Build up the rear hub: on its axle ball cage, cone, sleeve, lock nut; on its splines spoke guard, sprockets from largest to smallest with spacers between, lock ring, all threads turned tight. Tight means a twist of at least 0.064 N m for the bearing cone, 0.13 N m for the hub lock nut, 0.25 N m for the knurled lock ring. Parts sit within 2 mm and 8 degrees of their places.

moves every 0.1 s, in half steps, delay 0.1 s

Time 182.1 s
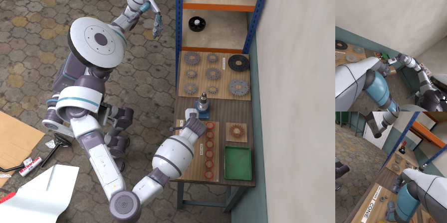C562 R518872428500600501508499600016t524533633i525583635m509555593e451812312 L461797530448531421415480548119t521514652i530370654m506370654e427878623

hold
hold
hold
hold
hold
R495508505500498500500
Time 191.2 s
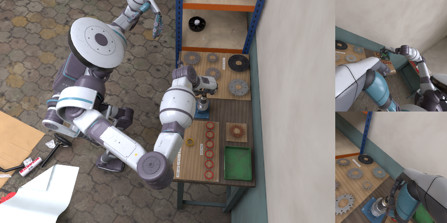C562 R537841458499600501600501509002t525542633i528574635m509556579e481783340 L461797530448532421415480548119t521514652i530370654m506370654e427878623

R491508505496604500500e562460608
R493508507496606502500e561464618
R493508509496606502500t500507497i500491496e544440620
R495508509496606502500e524414624
R495508509496606502500e510410620
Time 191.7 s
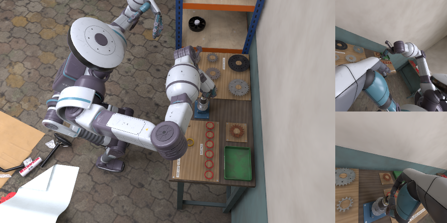C562 R536841459500600502564502423002t525542633i527574636m509556579e494772365 L461797529448532421415480549119t521514652i530370654m506370654e427878623

R495506509496600502500e510440602
R497506508496574502500e512476568
R497506506498548502500e512498538
R497506506500538502500
R497506508500536502500e500482534
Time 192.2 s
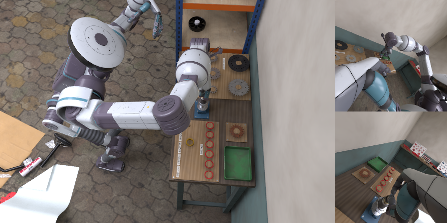C562 R536841459501600501500501400002t524543632i526575636m509556579e496759385 L461797530448532421415480548119t521514652i530370654m506370654e427878623

R497508508498534502500e482444552
R497506508498530502500e464414568
R497504508500518500500e472440549
R499504506e489478521
Re499498506
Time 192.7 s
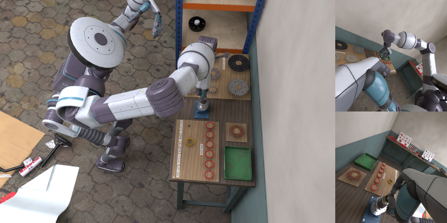C562 R536842460501600500476500403001t525544632i526575636m509556579e492746396 L461797530448531421415480548119t521514652i530370654m506370654e427878623

hold
Rt500504499i501493497
Rt501499506i500500507m500498507
R500504504500500502500t498483518i498519518m498501535
Rt495459522i504543519m498529565
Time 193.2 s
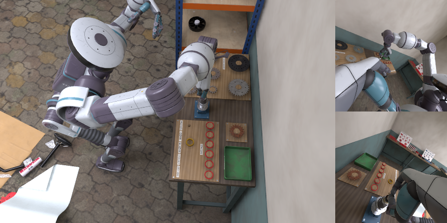C562 R536842460500600501476501403002t525543635i526577640m509554582e491746396 L461797530448532421415480548119t521514652i530370654m506370654e427878623

Rt494450514i506549509m500571566
Rt499463504i504532500m501565541
Rt501479497i505511498m502541511
Rt502491498i503505499m501519500
Rm501512500
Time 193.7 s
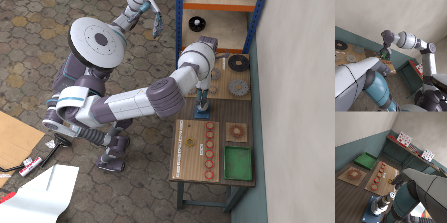C562 R536842460500600500476500403113t521490653i531627654m509620655e492746397 L461797530448531421415480548119t521514652i530370654m506370654e427878623

hold
hold
R502494498500490500500t500502501i501495501m500497500
R506486497500480500500t500505501i501491501m500493499
R509482495500476500500t500509502i500489501m500490500
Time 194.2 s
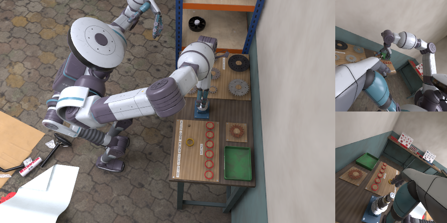C562 R536841460500600500483500401117t521488652i534625655m509627655e491746396 L461797530448531421415480548119t521514652i530370654m506370654e427878623

R507484493500472500500t500511501i500490500m500490500
R505492495500444498500t500511500i500490499m500490500e497512455
R502498498500414498500t500508500i500490500m500489500e496520433
R500502498500400498500i500490500m500489500e489524418
R500500500500396498500t500502498i500489500m500489500e492544400
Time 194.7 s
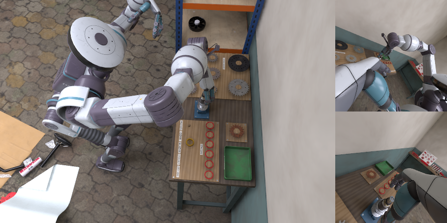C562 R538839459499600500532500405088t522502654i534610654m509612655e490747387 L461797530448531421415480548119t521514652i530370654m506370654e427878623

R500500502500396498500t500505499i500489500m500489500e498578381
R502500500502396498500t500508500i500489500m500489500
R502502498502396500500t500510500i500489500m500488500
R498500500502396498500t500511500i500489500m500488500e456552390
R498500502504398498500t500511500i500489500m500489500
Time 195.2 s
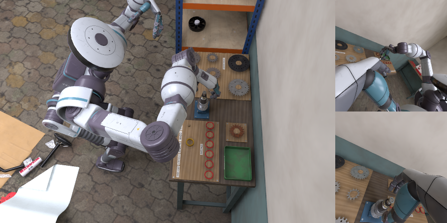C562 R538839459499600498596501472062t521511653i534593655m509594655e486762360 L461797530448531421415480548119t521514652i530370654m506370654e427878623

R498500500504402500500t500511500i500495500m500494500e455560404
R500500498504408500500t500511500i500495500m500495500
R502500500504416500500t500511500m500496500e469554436
R502500500504420500500t500511500
R500500500504424500500t500505499i500496499m500496499e488548466
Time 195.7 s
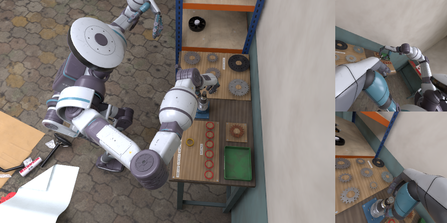C562 R538838460500600498585501553035t522528653i534583655m509584655e476775339 L461797530448531421415480548119t521514652i530370654m506370654e427878623

R500502500504426500500t500499500i500499500m500499500
R500500500504426500500t500501500
R502502500502426502500t500505500i500499500m500498500
R502502500502426502500t500501500i500501500m500501500e530552516
R500502502502448502500t500501500m500501500
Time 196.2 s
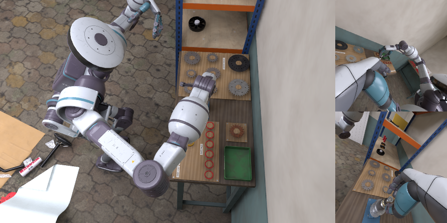C562 R538838460501600499532500595027t522533653i534581654m509581654e477789334 L461797530448532421415480548119t521514652i530370654m506370654e427878623

R500500502502476502500
Rt500501500
R498500500500500502500
Rm500499500
Rt500504500i500496500m500496500
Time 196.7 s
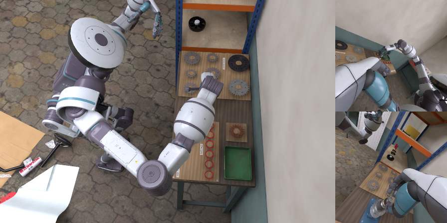C562 R537838460500600500515500599029t522533653i534582655m509583654e481794336 L461797530448531421415480548119t521514652i530370654m506370654e428878623

Rt500504500i500495500m500495500
Rt500504500i500495500m500495500
Rt500504500i500495500m500495500
Rt500504500i500495500m500495500
Rt500499500i500495500m500495500
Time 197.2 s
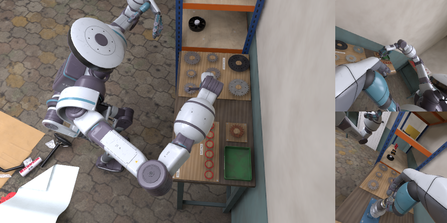C562 R537839460500600500515500599018t522538653i534576655m509576655e481794336 L461797530448531421415480548119t521514652i530370654m506370654e428878623

Ri500495500m500495500
Ri500495500m500495500
Ri500495500m500495500
Ri500494500m500495500
Rt500502500i499499500m500499500
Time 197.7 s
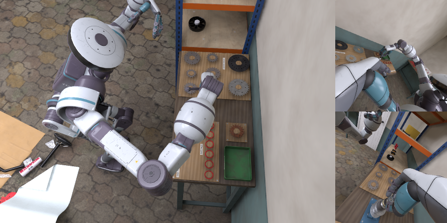C562 R537839460500600500515500599012t522536653i534569655m509568655e481794336 L461797530448531421415480548119t521514652i530370654m506370654e428878623

Rt500506499i499498499m500499499
Rt500507498
Rt500507498i499497498m500498498
R502500500500522500500t501507498i499496498
R502500500500552500500m500497498
R502498500500570500500e469438488
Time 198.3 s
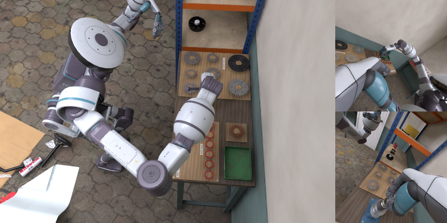C562 R537839460500600500521500598008t521539653i534568654m509567653e480793335 L461797530448531421415480548119t521514652i530370654m506370654e428878623

R502498500500574500500t501508498i499495498
R500498502500572498500t501509498m499498499
R500500502500572498500t501511497i499495498e501484506
R500500500500576498500m499497499e526530515
R502500500500582500500i499495499e543542527
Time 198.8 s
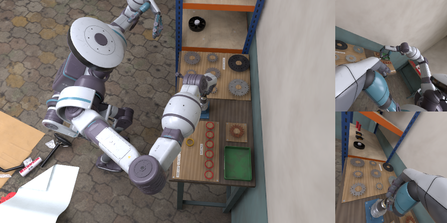C562 R538839460499600500576501565007t520539653i534567654m509566653e475780335 L461797530448531421415480548119t521514652i530370654m506370654e427878623

R502500502498588500500m500497499
R502500502498594500500
R502500502498598500500e550450586
R502500502496598500500
R500500502496596502500e548448602
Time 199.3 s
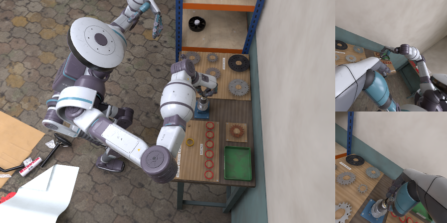C562 R538839459499600502599501488006t519539652i534567654m508566653e486780347 L461797530448532421415480548119t521514652i530370654m506370654e427878623

R502500502496594502500t504511497e542452602
R500500504496596502500e528432604
R500500504496596502500e516422605
R502500504496598502500e508426602
R502500504498596504500e501432595
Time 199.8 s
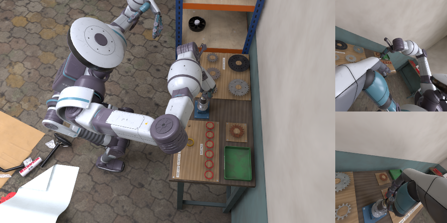C562 R537839459501600502554501416006t520540652i534567654m508567653e495765372 L461797530448532421415480549119t521514652i530370654m506370654e427878623

R502500502498582504500e495442578
R502500502500564502500
R502500502500554502500e506492535
R502502502500546504500e493468543
R502500502500528502500e486462537
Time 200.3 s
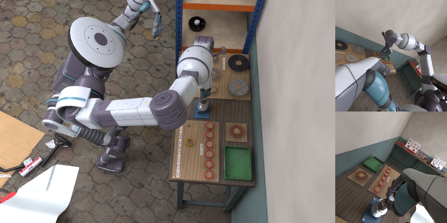C562 R537839459501600500488501401006t520541652i534567655m509568654e495754388 L461797530448532421415480548119t521514652i530370654m506370654e427878623

Rt504509498m500496499
Ri498494498m500495498
hold
Rt502506499i499496499m500496499
Rt501502500i500499500m500499500
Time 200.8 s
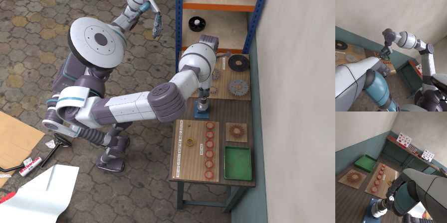C562 R537839459501600500476500403006t521540652i533567655m509567654e493749393 L461797530448532421415480548119t521514652i530370654m506370654e427878623

R504500502502498502500t500500499i500501500m500501500
R504502502
R502502502500494502500t500499500i500501500m500501500
R502502502500486502500t500499500i500501500m500501500
R502500502500472500500t500497501i500504500m500504500
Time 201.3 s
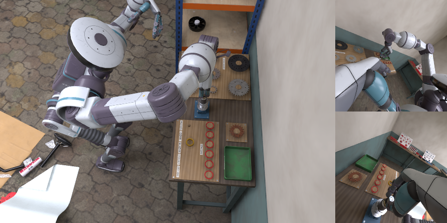C562 R537839459500600500479500402010t521539652i534569655m508569654e493749393 L461797530448531421415480548119t521514652i530370654m506370654e427878623

R502502500500440500500t500493500i501512500m500511499e487492474
R502502500500410502500t501492501i500516499m500515499
R500500502500396502500i500510499m501514499e476496433
R498500502502392500500t500498501i499504500m501505501e485530406
R498500502502392500500t500501500i500499500m500499501e494568380
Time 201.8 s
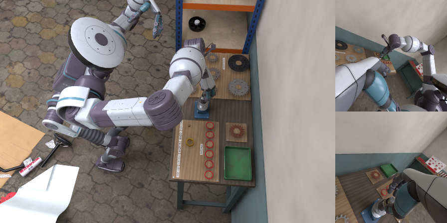C562 R538839459499600499546500411033t521531653i534583654m509586653e490748384 L461797530448531421415480548119t521514652i530370654m506370654e427878623

R500502498502394498500t500502500m500496501e487578374
R500502498502394498500t500502500i500499500
R498500500502394500500e457554384
R496500502502396500500
R498500500502402500500e457560404
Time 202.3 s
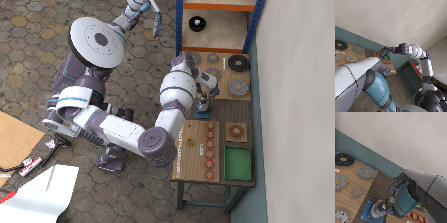C562 R538839460499600499599501488029t521533653i534582654m509583655e484763355 L461797530448531421415480548119t521514652i530370654m506370654e427878623

R500502498504410500500
R500500500504416500500e467552436
R500500500504420500500
R500500500504424500500
R500502498504426502500e499552478
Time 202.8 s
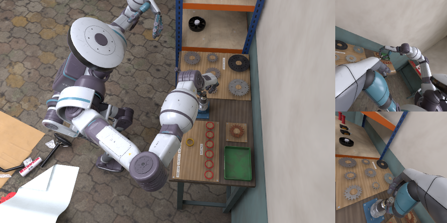C562 R537839460501600498574501567029t521533653i534582655m509582655e475780335 L461797530448531421415480548119t521514652i530370654m506370654e427878623

R502500500502426502500
R502500500502426502500
R500502500502428502500
R500502500502440502500e527548513
R500500500502468502500
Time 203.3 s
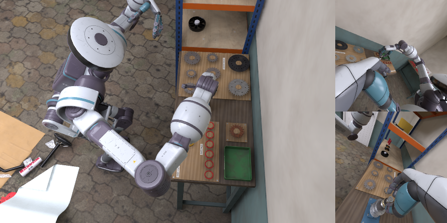C562 R538839460501600499524500597029t521533653i534582655m509582655e479791335 L461797530448532421415480548119t521514652i530370654m506370654e427878623

R500500502502490502500
R498500502
hold
hold
Rt500501500i500499500m500498500
Rt500505500i500495500m500495500
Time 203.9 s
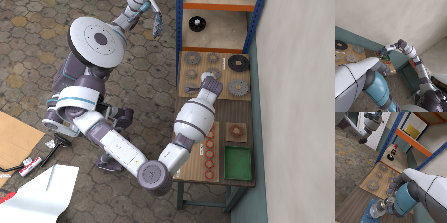C562 R537839460500600500516500599029t521533653i534582655m509582655e481794336 L461797530448531421415480548119t521514652i530370654m506370654e427878623

Rm500495500
Rt500505500i500495500m500495500
Rt500500499i500495500m500495500
Rt500499500i500495500m500495500
Rt500499500i500495500m500495500
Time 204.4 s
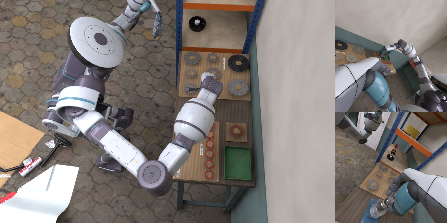C562 R537839460500600500516500599018t521537653i534575655m509575655e481794336 L461797530448531421415480548119t521514652i530370654m506370654e427878623

Ri500495500m500494500
Ri500495500m500494500
Ri500495500m500494500
Rm500495500
Rt500505499i499498499m500499499
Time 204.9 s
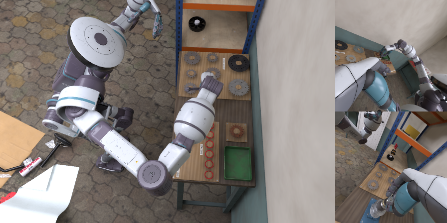C562 R537839460500600500516500599011t521536653i534569655m509566655e481794336 L461797530448531421415480548119t521514652i530370654m506370654e427878623

Rt501507498i499498498m500500498
Rt501508498i499498498m500499498
R500500498500504500500t501508499i499496499
R500500500500528500500t500507499i499495499
R502498500500556500500t500507498m499497499e473448489
R500498500500570500500t501509498i499494498
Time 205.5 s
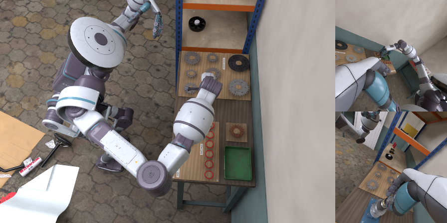C562 R538839460500600500524500597009t521539653i534569655m509566654e480793335 L461797530448531421415480548119t521514652i530370654m506370654e427878623

R500500500500572500500t502510498i499494498m499496499
R500500500500572500500t503511498i499493498
R500500502500574498500t503512497e509490513
R500500502498578498500e534540518
R500502502500582498500e545538531
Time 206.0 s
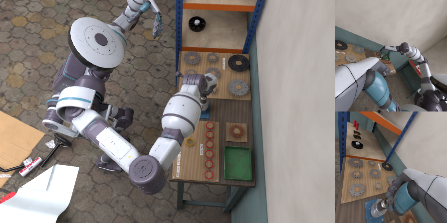C562 R538839459499600500578501562007t520539653i534568655m508565654e475781335 L461797530448531421415480548119t521514652i530370654m506370654e428878623

R500502502500590500500i498494497m500496498
R500500504498596500500e550460574
R500500504496598500500e552448589
R500500504496596500500
R500500504496594502500e546446604
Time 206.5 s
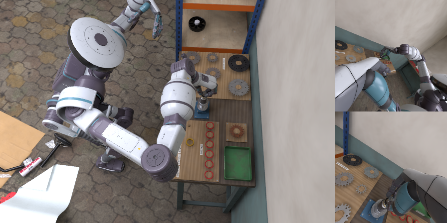C562 R538839459499600502599501484007t519539653i534568654m509565654e487779348 L461797530448532421415480548119t521514652i530370654m506370654e428878623

R502502504496594502500e540446603
R501500506496596502500t505512497e528434604
R501500506498598502500e516424607
R502502504498598502500e510434602
R502500504498594502500e510456586
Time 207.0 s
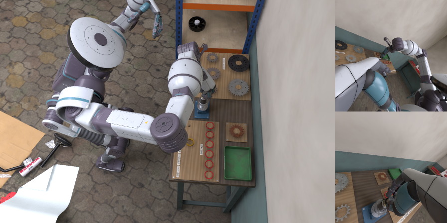C562 R537839459500600502551501414007t520539653i534568654m509565654e495764373 L461797530448532421415480549119t521514652i530370654m506370654e427878623

R504500504498576502500
R504502504498558504500e509490543
R504502504500552504500e495468546
R504500504500544502500e477436556
R504500504500526500500i498492497m500497498e479448542
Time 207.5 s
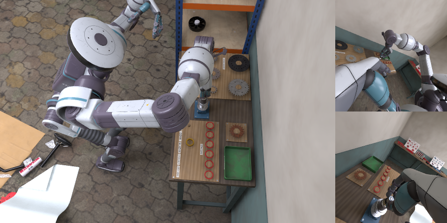C562 R537839459500600500487500401007t521540653i534569654m509566654e496756388 L461797530448532421415480548119t521514652i530370654m506370654e427878623

hold
hold
hold
Rt502506498i499494498m500497499
R504500502500498502500t500501500i500499500m500499500
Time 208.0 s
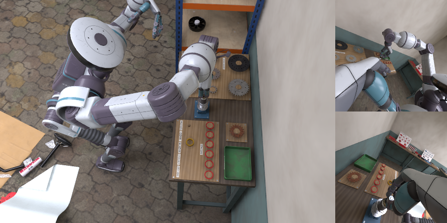C562 R537839459501600500475500403007t521541653i534570655m509566654e493749393 L461797530448532421415480548119t521514652i530370654m506370654e427878623

R506500501502496502500t500499500i500501500m500501500
R506502503502494502500
R504502502500488500500t500499500i500501500m500501500
R504502502500474500500i500501500m500501500
R504500502500442500500t501496500i500504500m500503500e489492477
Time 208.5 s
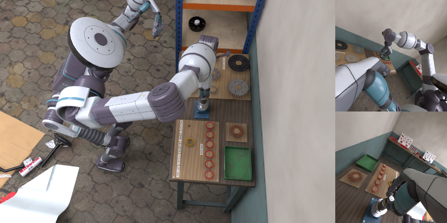C562 R537839459501600500482500402010t521539653i534571655m508569654e493749392 L461797530448531421415480548119t521514652i530370654m506370654e427878623

R504500500500412500500t500493500i500509500m500511500
R502500500500396500500t500492500i500510500m501515499e475496435
R500502502502392500500t500496500m501515499e485530408
R498502502502392500500t500499500m500506500e493566384
R500502500502394500500t500502500m500499501e488578376
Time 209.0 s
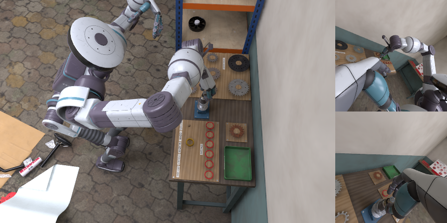C562 R538839459500600500553500415030t521532653i534581655m509584654e489750379 L461797530448531421415480548119t521514652i530370654m506370654e427878623

R500500498502394498500
R498500500502394498500e459556386
R496500500502398498500
R498500500502402500500e457558404
R500502498502408500500
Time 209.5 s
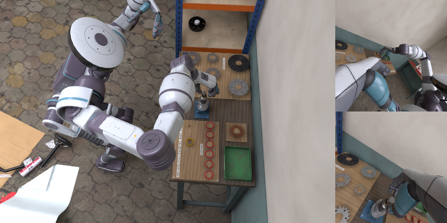C562 R538839460500600499600500495029t521533653i534582655m509583655e482766350 L461797530448531421415480548119t521514652i530370654m506370654e427878623

R502500500504416500500e467552436
R500502500504422502500
R500500500504424502500
R500500500504426500500e497552475
R502502498504426500500
